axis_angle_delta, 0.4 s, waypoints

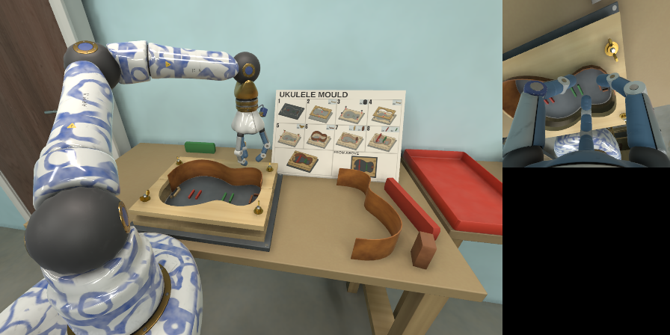R 494 -128 125, 0 1 -100, -76 -65 -1, 36, tips 0 -26 146, 23 13 146, -22 13 147. Base. Camera -117 -280 463, 84 20 -51, 21 -98 -4

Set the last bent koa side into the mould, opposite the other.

position: -1.2 -14.8 -0.1; rotation: -0.02 0.01 -1.00 26.0; gripper: 3.6; thumb: 0.0 0.0 0.0; index: 0.0 0.0 0.0; middle: 0.0 0.0 0.0
base: 0.0 0.0 0.0
